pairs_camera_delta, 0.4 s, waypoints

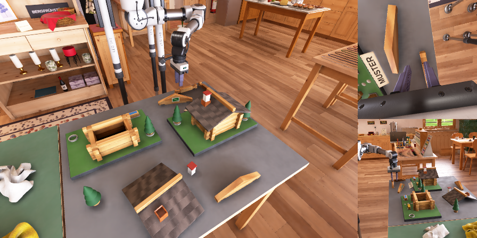R 0 -200 946, 0 74 67, -48 -59 65, 30. Base. Camera 1372, 0 -74 -67

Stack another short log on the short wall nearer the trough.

position x=+41 y=-1 z=+59 rotation rx=+0.2 ry=+0.1 rz=-0.2 | base forward=+0 left=+0 turn_left=+0.0
